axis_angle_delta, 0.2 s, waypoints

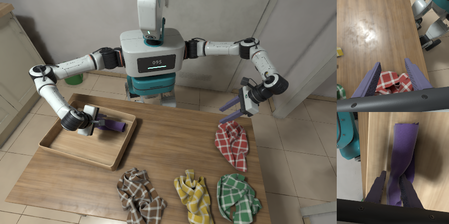R 311 -329 37, -52 24 -82, 71 -42 -57, 34. L 495 240 157, -19 -42 -88, -91 41 0, 60. Base. Camera 870 -169 800, -56 20 -80, 26 96 6

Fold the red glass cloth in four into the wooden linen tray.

right position: 0.6 -0.2 1.0; rotation: -0.72 -0.67 -0.18 0.4
left position: 0.1 0.0 0.1; rotation: -0.93 -0.03 0.37 0.2
base: 0.0 0.0 0.0
